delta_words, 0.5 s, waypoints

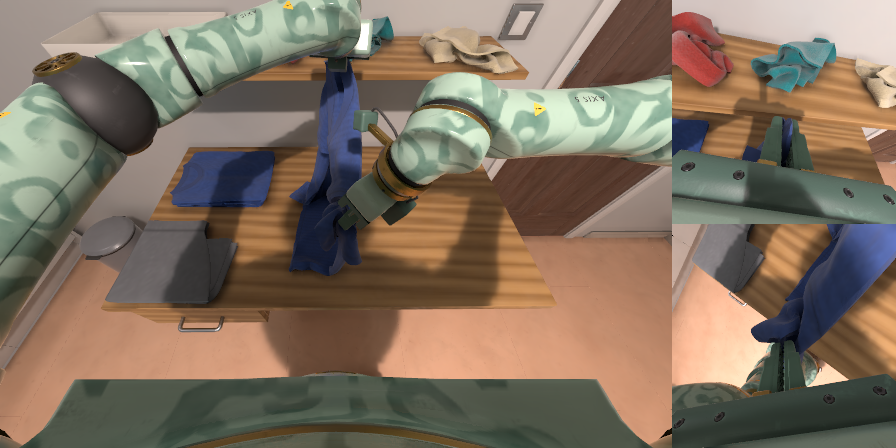R 21 322 239, -42 90 14, 65 19 74, 3. L 15 205 585, 10 51 85, 99 0 -12, 7. Base. Head 0 54. Camera 1429, 0 81 58, 100 0 0

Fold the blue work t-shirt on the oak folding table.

R right 56 down 53 away 1 tipnear 1 tipright 1 close 3 L right 55 down 54 away 1 tipnear 1 cw 3 close 2 B500500500 E500499
